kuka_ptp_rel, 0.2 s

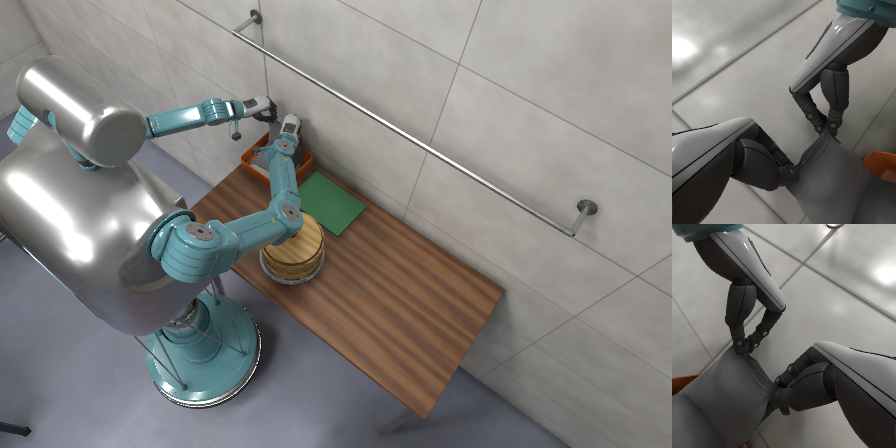R joints 51 6 -69 57 -11 -24 65, 637 26 177, 47 21 -86, 78 35 51, 0, tips 15 41 125, 24 51 126, 2 48 126. L joints 36 19 -42 74 7 -26 30, 633 113 184, 48 -17 -86, -81 27 -51, 0, tips 16 -38 125, 17 -51 125, 4 -47 126. Torso joints 469. Base. Camera -141 -671 1372, 42 27 -87, 61 -79 6

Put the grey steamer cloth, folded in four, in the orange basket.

R: PTP_REL {A1 1.35, A2 0.02, A3 -3.21, A4 -1.25, A5 5.26, A6 0.40, A7 -2.28}
R: GRIP(0.2)
L: PTP_REL {A1 0.31, A2 0.81, A3 -2.17, A4 -0.06, A5 0.67, A6 -1.29, A7 1.27}
